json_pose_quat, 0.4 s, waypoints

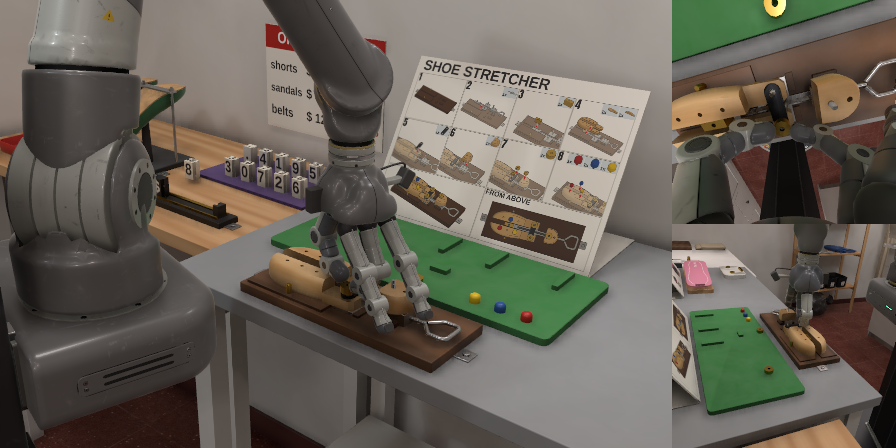R 409 30 52, 0 0 -100, -4 -100 0, 16, tips 0 -22 158, 30 121 160, 0 17 160, -30 121 160. Camera -159 -744 547, 53 75 -39, 82 -57 1
{"arm": {"position": [0.409, 0.030, 0.052], "rotation": [0.001, 1.000, -0.018, 0.000], "gripper": 0.016, "thumb": [0.000, -0.022, 0.158], "index": [0.030, 0.121, 0.160], "middle": [0.000, 0.017, 0.160], "ring": [-0.030, 0.121, 0.160]}}

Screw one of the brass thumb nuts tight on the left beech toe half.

{"arm": {"position": [0.406, 0.030, 0.050], "rotation": [0.000, 0.955, -0.298, 0.000], "gripper": 0.010, "thumb": [0.000, -0.019, 0.157], "index": [0.030, 0.118, 0.162], "middle": [0.000, 0.014, 0.158], "ring": [-0.030, 0.119, 0.163]}}
